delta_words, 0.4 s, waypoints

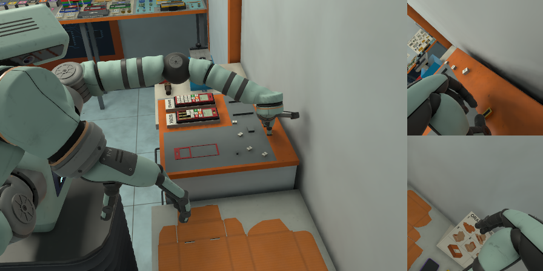R -91 359 317, 0 100 0, 100 0 3, 81, tips 13 -10 103, 18 89 104, 3 90 105. L 187 733 987, 5 100 1, 1 1 -100, 6, tips 15 -26 90, 15 -52 91, 6 -36 62. Base. Camera 1666, -2 60 80, 100 4 0

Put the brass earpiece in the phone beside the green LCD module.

L right 1 down 12 close 2t500498499i500501500m500500499 B500500500
